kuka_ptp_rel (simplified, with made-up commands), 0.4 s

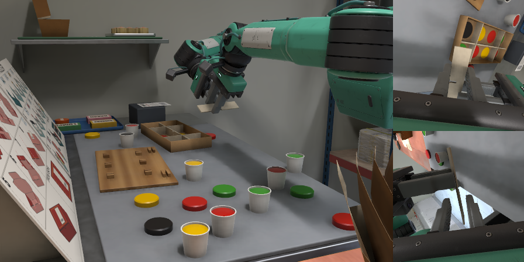R joints 90 46 -94 105 -40 58 -160, 510 -58 155, -31 76 -57, 21 -53 -82, 25. L joints 94 33 -90 114 84 -56 107, 541 -25 153, 22 -53 -82, 31 -76 57, 25. Torso joints 520. Base. Camera 770 993 332, -17 -96 -23, -98 18 0

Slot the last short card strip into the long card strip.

R: PTP_REL {A1 -0.26, A2 -0.39, A3 -0.10, A4 0.25, A5 -0.38, A6 -0.64, A7 0.28}
L: GRIP(19.2)
